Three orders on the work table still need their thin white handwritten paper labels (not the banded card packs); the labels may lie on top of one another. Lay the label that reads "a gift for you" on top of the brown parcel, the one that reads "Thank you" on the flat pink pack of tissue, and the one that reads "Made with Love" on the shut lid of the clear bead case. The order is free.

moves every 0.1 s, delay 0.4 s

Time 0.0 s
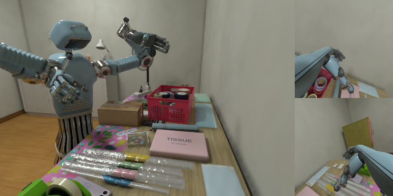C516 R438540414583555501508489401108t516523626i525655627m507655627r489656622l472656603e334494427 L513501492507550414401496489108t516477626i525345627m507345627r489344622l472344603e496523580

hold
R500498500 L499498501
R499492501e499493502 L499493501e501496499
R499486501e498486504 L499486501e501490499
R499481501e498481506 L498481502e499483501
R499478501499500500500e497479507 L499478501500500500500e499479501
R499474501e496478507 L499474501e499477500
R499475501500500500500e496478507 L499475501e498477501
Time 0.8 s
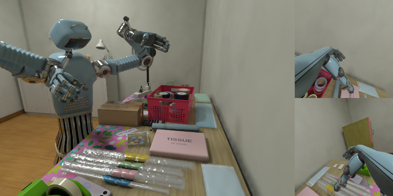C516 R438538414584555501508489401108t516523626i525655627m507655627r489656622l472656603e333492427 L512499492507550414401496489108t516477626i525345627m507345627r489344622l472344603e497523579

R500480500e498479506 L499480500e497479503
R500483500e499481505 L500483500e497481504
R500483500e499482504 L500483500e498482504
R499481500e499481504 L500480500e498480503
